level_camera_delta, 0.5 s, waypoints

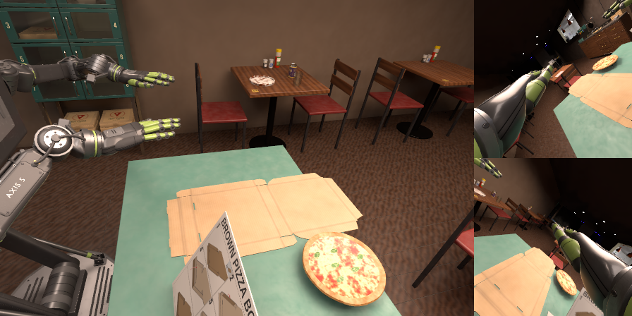R -211 408 585, 47 82 34, 67 -58 47, 29, tips 57 103 76, 26 140 101, 4 153 102, -18 145 97, -39 121 88. L -291 409 923, 57 82 -8, -81 57 13, 28, tips 56 -104 75, 26 -140 101, 4 -153 102, -17 -145 97, -40 -122 85. Base. Camera 742, 2 58 81, 100 -4 0

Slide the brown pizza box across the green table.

R578682462483503525499t499501499i500503496m500500500r500500500l499501497 L580662402503493527501t500500500i500497496r500500500l500500500 B500500500
